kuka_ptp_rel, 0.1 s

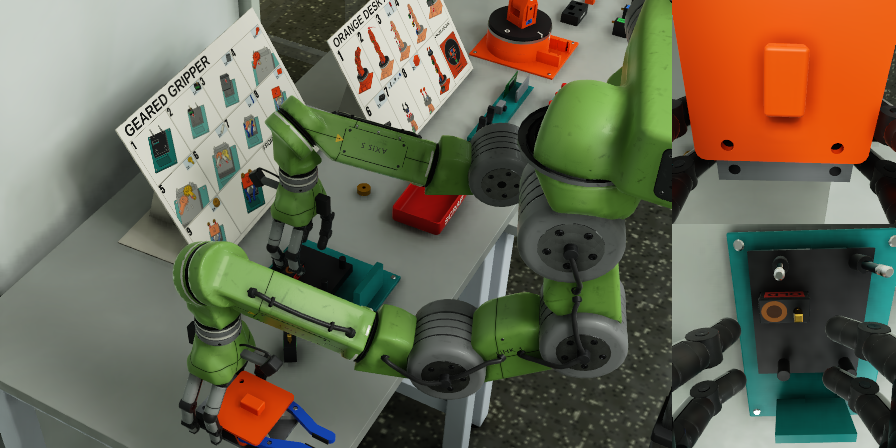R joints -23 15 41 50 130 134 -115, 546 2 939, 0 0 -100, -2 -100 0, 51, tips 19 -34 147, 18 33 147, -18 34 147, -18 -34 147. L joints 20 -13 64 62 119 149 8, 470 335 964, 0 0 -100, 2 100 0, 89, tips 18 54 147, 18 -52 147, -18 -51 147, -18 54 147. Torso joints 785. Base. Camera -108 1068 2130, 36 -65 -67, -88 -48 0

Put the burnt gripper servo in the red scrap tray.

R: PTP_REL {A1 0.02, A2 0.21, A3 -1.34, A4 0.16, A5 1.12, A6 -1.68, A7 1.09}
R: GRIP(50.6)
L: GRIP(74.5)
